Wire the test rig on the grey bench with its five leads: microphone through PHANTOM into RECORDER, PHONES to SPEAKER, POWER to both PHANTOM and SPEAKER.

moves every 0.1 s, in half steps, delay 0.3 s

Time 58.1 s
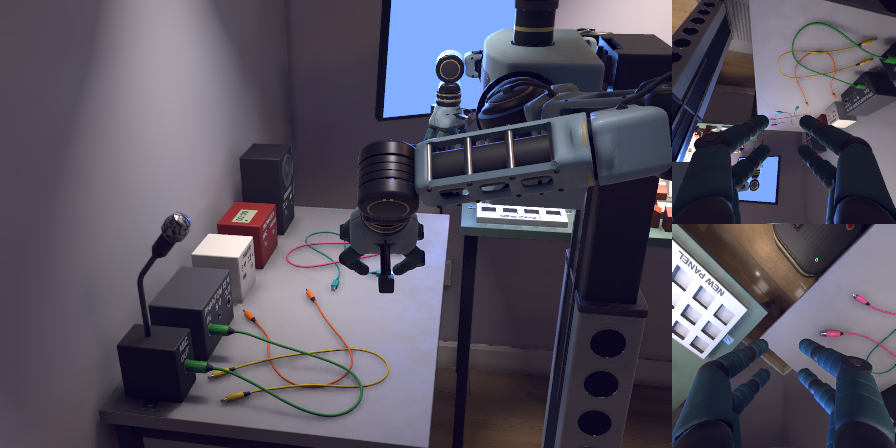C525 R561635642500600500418500442031t519476631i519523631m481524631r481476631e635571624 L511606456502574567400500503031t519524631i519477631m481477631r481524631e583547404

hold
R498502502 L498502500
hold
L498502498
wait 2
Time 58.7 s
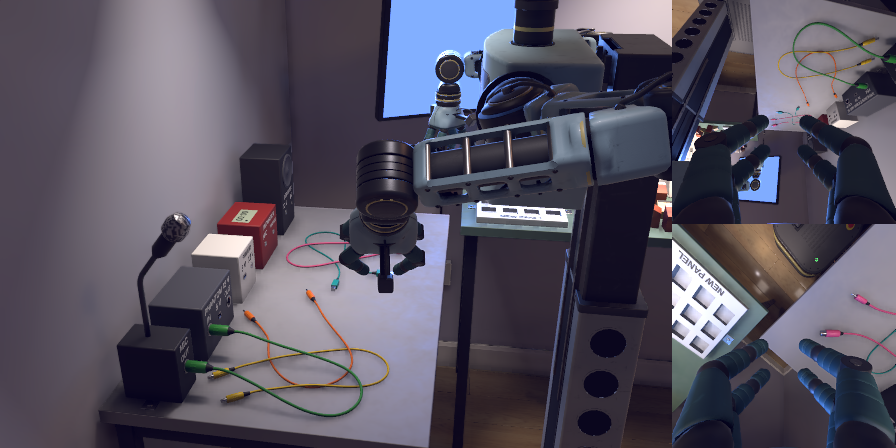C525 R561635642500600500418500442031t519476631i519523631m481524631r481476631e635571624 L511606456502574567400500503031t519524631i519477631m481477631r481524631e583547404

hold
hold
B499500507
B498500521
L500500500 B496500539
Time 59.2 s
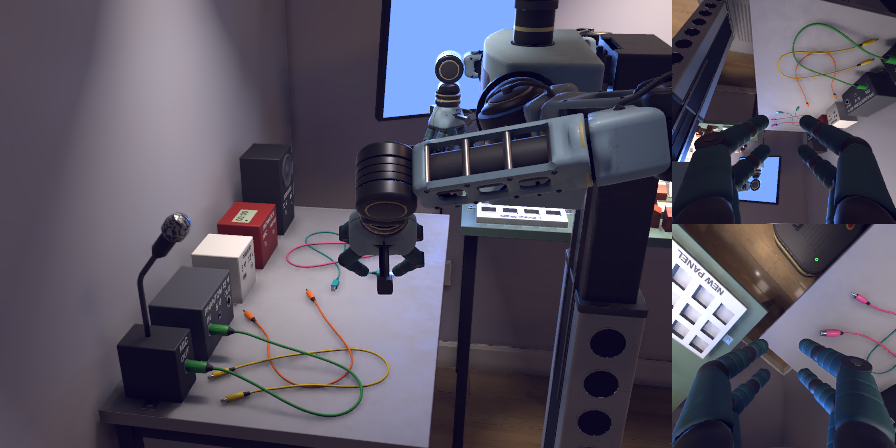C525 R561635642500600500418500442031t519476631i519523631m481524631r481476631e634571624 L511606455502574567400500503031t519524631i519477631m481477631r481524631e583547404

B494500553
B492500563
B492501567
B492501567
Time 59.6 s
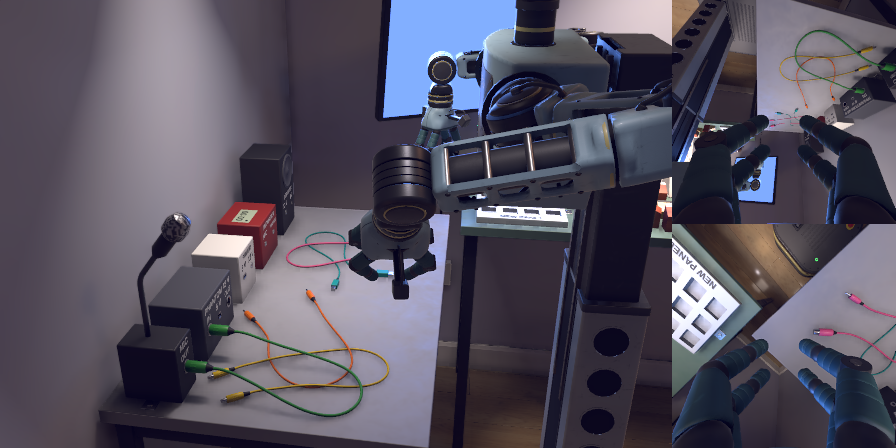C525 R553635640500600500423500436031t519476631i519523631m481524631r481476631e625571628 L517606450497574567400500495031t519524631i519477631m481477631r481524631e596547404

B493500560
B495500549
B497500534
B498500517
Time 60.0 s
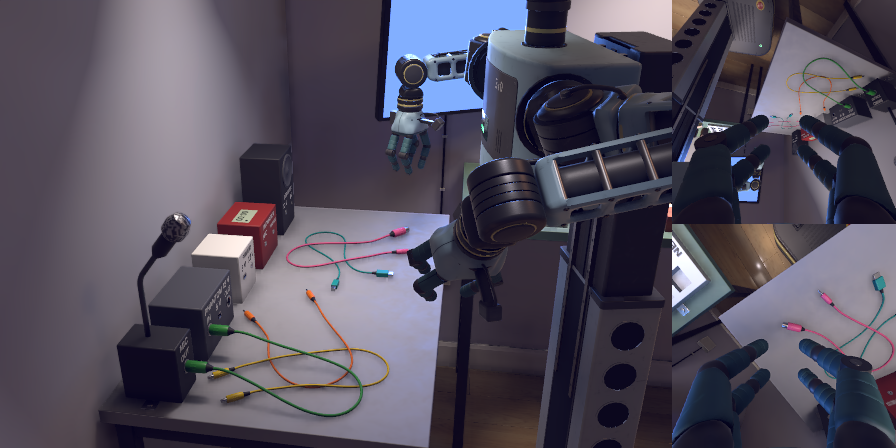C525 R536635632500600500435500424031t519476631i519523631m481524631r481476631e611571632 L534606438485574565402500478031t519524631i519477631m481477631r481524631e616547406

hold
hold
hold
hold
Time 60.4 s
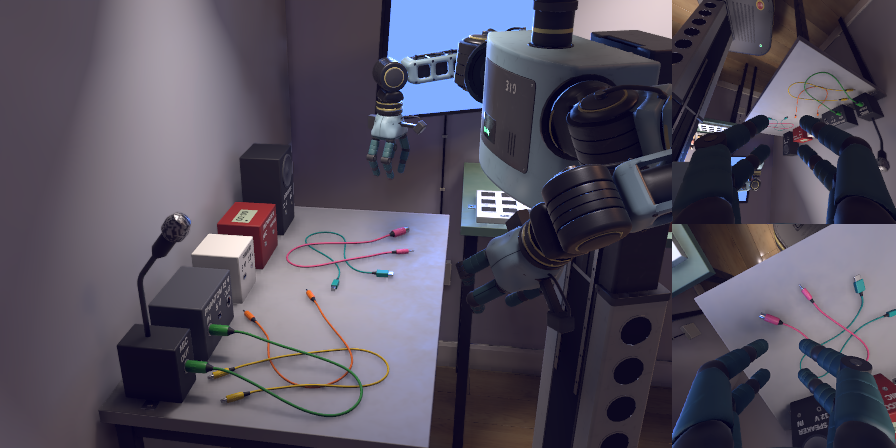C525 R526635625500600500444500417031t519476631i519523631m481524631r481476631e601571634 L544606432478574563405500468031t519524631i519477631m481477631r481524631e630547410

R500504500500512500500
R502512500500530500500
R502524500500558500500e502510498
R504534502500582500500e498512498
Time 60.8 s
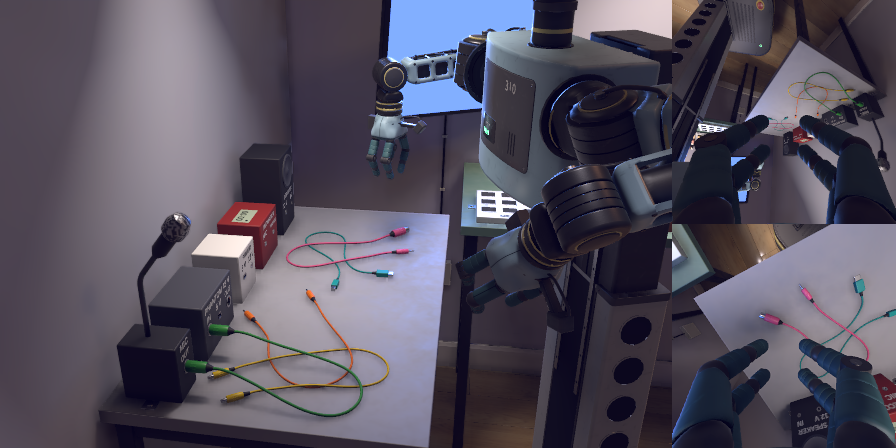C525 R526635625500600500444500417031t519476631i519523631m481524631r481476631e601571634 L544606433478574563405500468031t519524631i519477631m481477631r481524631e629547409

R504540502500600500500e500522496
R504544502500610500500e496504502
R504544500500614500500e494498503
R504544500500616500500e487482509
